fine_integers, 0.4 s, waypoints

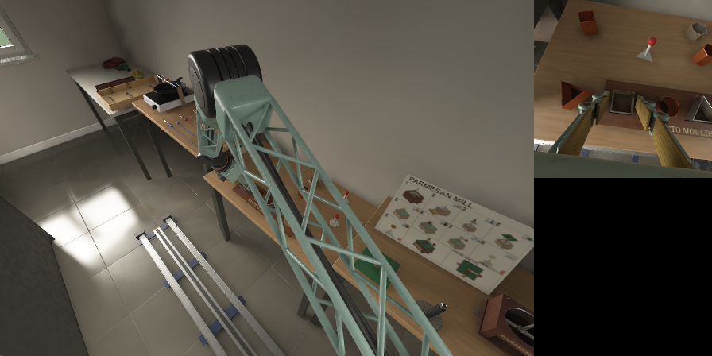R 816 541 47, 40 -24 -88, -51 -86 0, 66. Base. Head 14 45. Camera 59 230 889, 69 18 -70, 25 -97 0
81564,54101,4663,28278,-7698,6994,6631,0,0,0,2504,7770

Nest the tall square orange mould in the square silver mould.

82400,54105,6973,28288,-7595,7040,6626,-29,-4,5,2505,7774
